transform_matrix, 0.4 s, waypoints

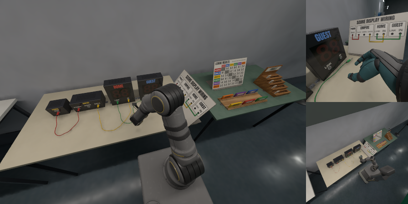R 504 63 144, 79 6 -61, 8 -100 0, 18, tips 13 18 105, 13 61 105, 5 36 62. Base. Head -14 49. Camera 15 140 758, 64 -16 -76, -24 -97 0
matrix: 0.612 0.079 0.787 0.504 0.047 -0.997 0.063 0.063 0.789 -0.002 -0.614 0.144; gripper: 0.018; thumb: 0.013 0.018 0.105; index: 0.013 0.061 0.105; middle: 0.005 0.036 0.062
base: 0.000 0.000 0.000
head: -0.244 0.857

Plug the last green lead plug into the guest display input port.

matrix: 0.733 0.303 0.609 0.532 0.381 -0.924 0.001 0.042 0.563 0.231 -0.793 0.144
head: -0.242 0.856
